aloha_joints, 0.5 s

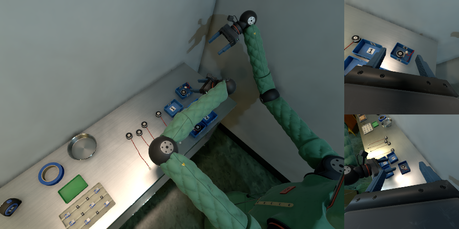R joints 70 28 -17 79 -90 103 -35, 911 -264 325, 18 79 -59, 98 -22 0, 90. L joints 103 14 -98 99 -132 95 101, 855 -110 150, 78 24 -58, 29 -96 0, 80. Torso joints 459. Camera 414 497 1041, 36 -36 -86, -62 -78 6
[1.800, 0.237, -1.703, 1.726, -2.305, 1.661, 1.770, 0.73, 1.230, 0.489, -0.289, 1.387, -1.572, 1.800, -0.606, 0.82, 0.459]

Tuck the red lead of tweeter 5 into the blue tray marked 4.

[1.728, 0.274, -1.636, 1.670, -2.256, 1.482, 1.758, 0.44, 1.228, 0.489, -0.289, 1.388, -1.572, 1.799, -0.607, 0.82, 0.461]
